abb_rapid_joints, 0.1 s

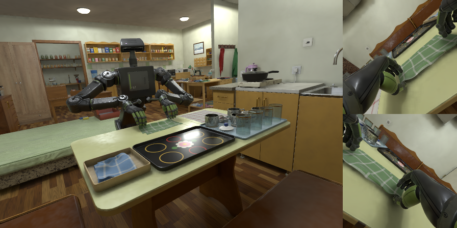R joints 46 53 -73 129 0 -64 73, 470 -138 27, 42 8 -90, 88 20 43, 28, tips 15 25 124, 21 68 125, 4 69 125, -12 69 122, -28 71 110. L joints 37 31 -67 128 -10 -88 67, 450 62 27, 41 -2 -91, -91 6 -41, 29, tips 15 -25 124, 21 -68 125, 4 -69 125, -12 -69 121, -28 -70 109. Torso joints 290. Base. Camera 1466 -481 328, -85 47 -23, 49 87 -7
T_ROB_R: MoveAbsJ [46.3,53.4,-73.1,129.5,0.2,-63.9,73.4], vmax, fine, tool0;
T_ROB_R: g_MoveTo 28.4;
T_ROB_R: Set_thumb [14.7,25.0,124.1];
T_ROB_R: Set_index [20.9,68.2,125.4];
T_ROB_R: Set_middle [3.9,68.5,125.2];
T_ROB_R: Set_ring [-12.2,68.8,121.6];
T_ROB_R: Set_little [-28.0,70.7,109.5];
T_ROB_L: MoveAbsJ [36.8,30.6,-66.7,128.2,-10.4,-88.2,67.5], vmax, fine, tool0;
T_ROB_L: g_MoveTo 29.0;
T_ROB_L: Set_thumb [14.9,-24.5,124.1];
T_ROB_L: Set_index [21.0,-68.3,125.0];
T_ROB_L: Set_middle [3.8,-68.7,125.2];
T_ROB_L: Set_ring [-12.3,-68.5,121.2];
T_ROB_L: Set_little [-27.5,-70.5,109.0];
Set_torso [289.8];
Set_base [0.0,0.0,0.0];

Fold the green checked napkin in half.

T_ROB_R: MoveAbsJ [46.6,53.5,-72.9,129.9,0.7,-64.3,73.1], vmax, fine, tool0;
T_ROB_R: g_MoveTo 28.8;
T_ROB_R: Set_thumb [14.6,25.1,124.1];
T_ROB_R: Set_index [20.9,68.0,125.7];
T_ROB_R: Set_middle [3.9,68.6,125.1];
T_ROB_R: Set_ring [-12.2,69.0,121.7];
T_ROB_R: Set_little [-27.9,71.7,109.5];
T_ROB_L: MoveAbsJ [37.0,30.5,-66.4,128.6,-10.1,-88.7,67.2], vmax, fine, tool0;
T_ROB_L: g_MoveTo 28.9;
T_ROB_L: Set_thumb [14.6,-24.4,124.2];
T_ROB_L: Set_index [20.7,-68.7,125.1];
T_ROB_L: Set_middle [3.9,-69.2,124.8];
T_ROB_L: Set_ring [-12.3,-70.1,121.2];
T_ROB_L: Set_little [-27.5,-71.9,109.0];
